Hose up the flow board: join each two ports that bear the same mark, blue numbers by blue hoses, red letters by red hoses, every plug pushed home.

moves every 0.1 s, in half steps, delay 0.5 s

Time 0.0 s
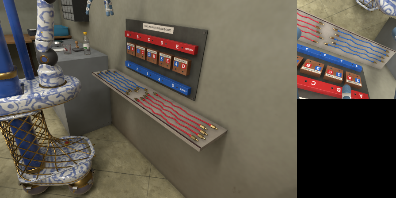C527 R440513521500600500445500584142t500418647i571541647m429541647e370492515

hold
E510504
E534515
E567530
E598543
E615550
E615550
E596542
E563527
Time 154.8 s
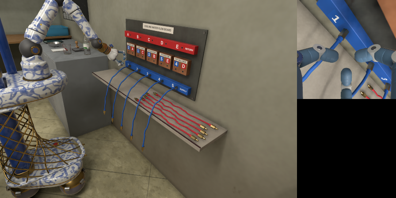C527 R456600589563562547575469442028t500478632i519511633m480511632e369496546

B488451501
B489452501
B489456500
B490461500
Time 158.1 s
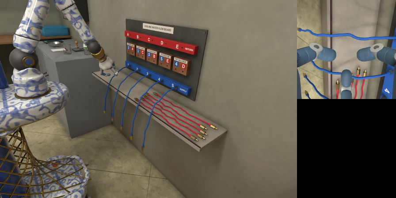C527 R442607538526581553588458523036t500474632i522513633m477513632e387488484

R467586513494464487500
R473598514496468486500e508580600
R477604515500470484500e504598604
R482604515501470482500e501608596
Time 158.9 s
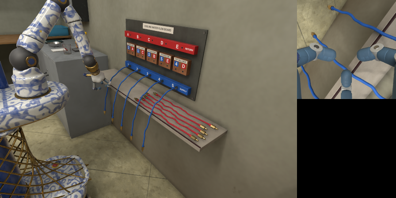C527 R425635542512586549559454566036t500474632i522513633m478513632e390504507

R483592513501474487500e483606536
R488572509502480489500
R491546507502488492500
R495522504
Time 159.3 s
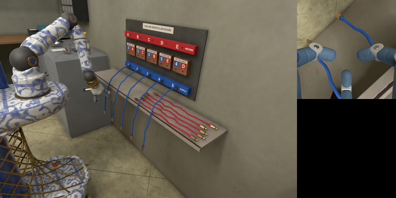C527 R420661545511584553534446577036t500474632i522513633m478513632e390535528

hold
R500500500500500500500
hold
R500502500
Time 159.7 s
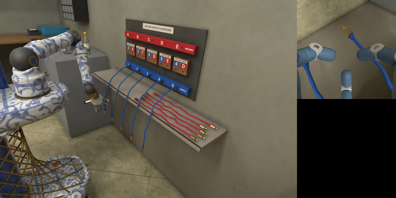C527 R417678547509582556516443581036t500474632i522513633m478513632e388551533

R501512510499496502500
R504528521497490505500
R508546533495484509500
R511558544492482509500
R511558548492482509500
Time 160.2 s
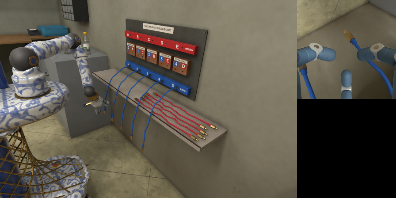C527 R416681548509582557513442581036t500474632i522513633m478513632e387554534

R508550546496486507500e513548494
R504534537498492503500
R499518530
R498506515
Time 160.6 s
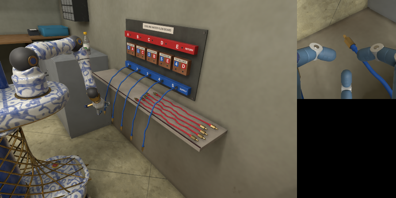C527 R417687552502583556510445583036t500474632i522513633m478513632e391559533

R499500506
hold
hold
Rt500504500i498498500m502499500
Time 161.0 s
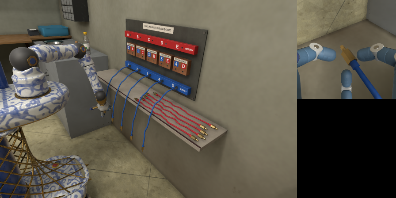C527 R418698562492585552504448585036t500474632i522513633m477513632e394568532

R501500498501502503500t500507500i496497500m504498500
Rt500506500i496497500
R500500500500500500500t500504500i495498500m504498500
Rt500502500i495498500m504498500
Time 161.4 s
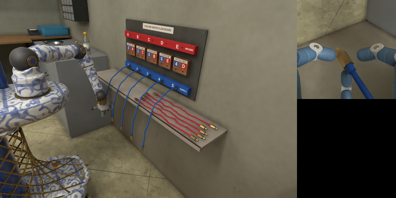C527 R418699564492585552504448585036t500474632i522513633m477513632e394569532

Rt500503500i495498500m504498500
Rt500503500i496497500m504498500
Rt500504500i496497500m504497500
Rt500504500i500499500m502499500
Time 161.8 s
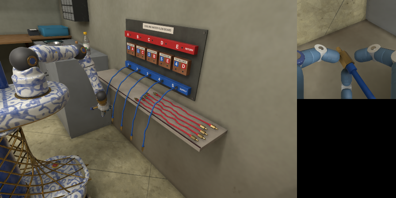C527 R418699564492585552505448585026t500480632i519510633m481511632e395569531

Rt500502498i496498497m504498497
Rt500506494i488493490m511494491
R499488497499500497500t500511491i482490484m517490486
R498470492499498495500t500511492i482490485m517491487
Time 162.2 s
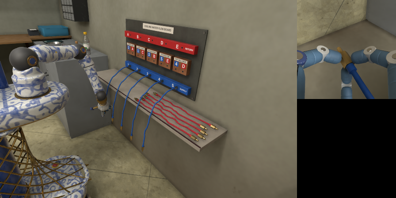C527 R418699564492585552505448585017t500484633i514508633m485509633e394569532

R496446484497494489500i483491487
R495422476495490481500m516493489
R495404476494488475500e438412515
R500394477493486473500e428408508
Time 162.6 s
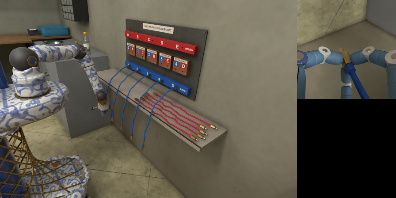C527 R418699564492585552505448585013t500486631i512507631m487507631e394569532

R506392478492484470500e428408499
R509392480492484470500e429412491
R511392481491484469500
R513394482492484467500
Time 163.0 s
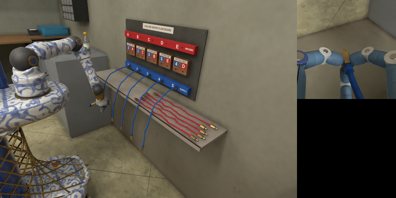C527 R418686560499587549494451587011t500487630i512507631m487506630e389558534

R517400487492484467500
R521408492492484467500m517494489e431446475
R524418498492484467500
R526426504491484464500
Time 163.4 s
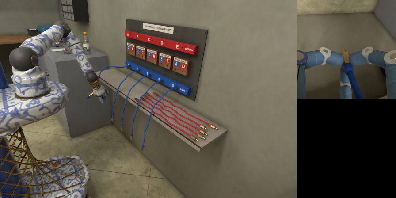C527 R420659554515588545471461587011t500487630i512507631m487506630e370533533

R530434508491484464500
R532442509492484467500
R534448513492484467500
R535450516493484465500
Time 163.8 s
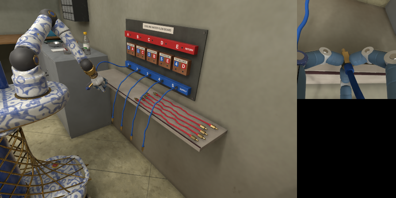C527 R424641552529586543454473585011t500487630i512507631m487506630e359523528

R536452517493484465500
R536454517493484465500e451548513
R536456517493484465500
R536454517493484465500
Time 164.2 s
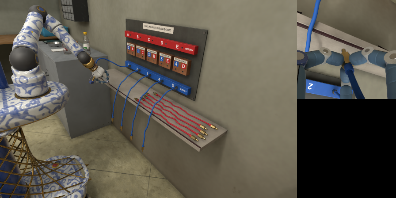C527 R432626554546578542437495578011t500487630i512507631m487506631e345519525

R536454517493484465500t500509494i483490486m517495488
R535454516494484466500
R535454516494484466500
R538456515493484465500
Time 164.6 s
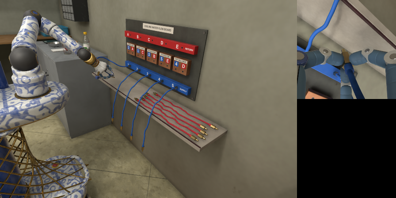C527 R440616558558569544430514570011t500487630i512507631m487506631e338525526

R538458518493484465500
R541458522493484465500
R542458523493484465500
R543460525494484466500e526580515
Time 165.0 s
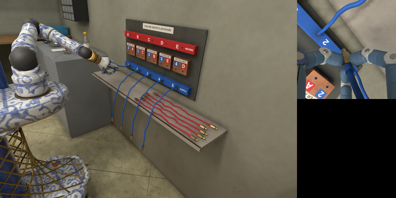C527 R448606561567555549428536559011t500487630i512506631m488507630e332536529

R544464528494484466500
R546466532494484466500
R546470532493484468500
R545474534493484468500
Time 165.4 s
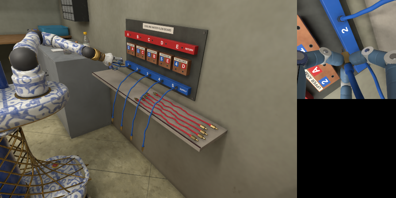C527 R458595567574539556434560545011t500487630i512506631m488507630e333554533

R538478530495486474500
R527484521497490482500
R514492511499496490500
R506496506
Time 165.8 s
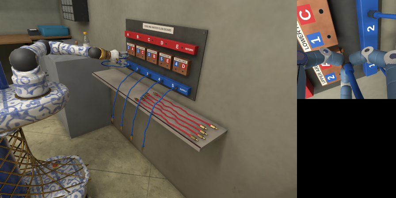C527 R469587574574524563446577534011t500487630i512506631m488507631e341570536

R502498501501500498500
hold
hold
R508504498498500503500i482491485m518496488
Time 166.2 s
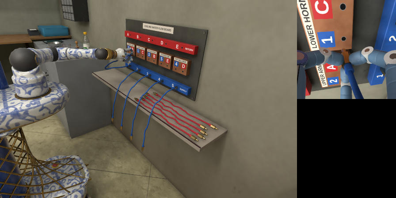C527 R475584579571516568455585527011t500487630i512506631m488507631e348577537

R518506497495498509500t500515488i475487475m525491479
R523506500495498509500t500519484i472484468m528488472
R521502503t500520484i471484467m529488471
R515500506499500502500
